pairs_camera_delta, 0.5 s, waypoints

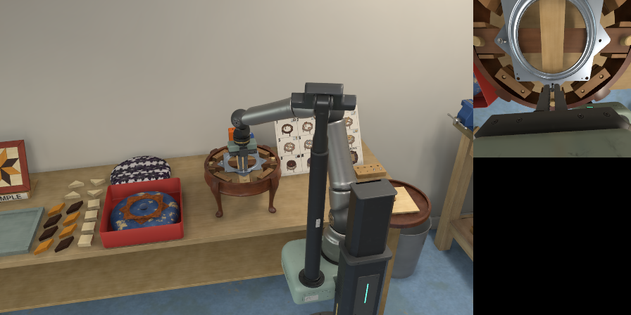R 27 40 1807, 5 85 53, 99 -12 10, 8. Base. Camera 1224, -5 -84 -53

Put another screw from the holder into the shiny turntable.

position x=+2 y=+5 z=+4 rotation rx=-0.1 ry=+0.2 rz=+0.7 grip=-8 | base forward=+0 left=+0 turn_left=+0.0
